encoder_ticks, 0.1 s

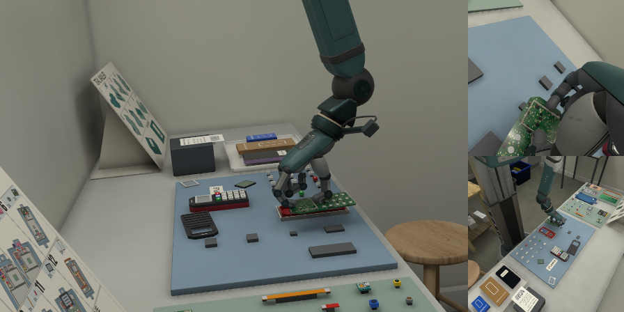R joints -19 87 109 -54 3, 425 141 855, 0 3 -100, 96 29 0, 18, tips 17 23 107, 18 69 108, 6 45 64. Torso joints 951. Camera 462 1191 1249, 8 -96 -26, -99 -5 -9
1836,3041,3291,1436,2077,18,17,23,107,18,69,108,6,45,64,951

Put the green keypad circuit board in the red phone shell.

1921,3050,3294,1425,2041,3,17,30,105,18,62,105,6,45,64,951
